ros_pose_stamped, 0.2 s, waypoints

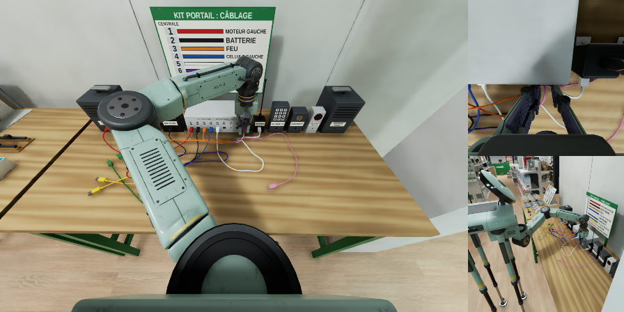R 765 -44 52, 4 0 -100, -1 -100 0, 19. Base. Head 0 50. Camera 233 0 504, 64 0 -77, 0 -100 0
pose: {position: {x: 0.7655, y: -0.0441, z: 0.0517}, orientation: {x: -1.000, y: 0.003, z: -0.022, w: 0.001}}
gripper: {position: 0.0189}
base: {forward: 0.0000, left: 0.0000, turn_left: 0.000}
head: {pan: 0.001, tilt: 0.878}

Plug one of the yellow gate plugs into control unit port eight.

pose: {position: {x: 0.7655, y: -0.0441, z: 0.0717}, orientation: {x: -1.000, y: 0.005, z: -0.023, w: 0.001}}
base: {forward: -0.0007, left: 0.0002, turn_left: 0.000}
head: {pan: -0.004, tilt: 0.875}
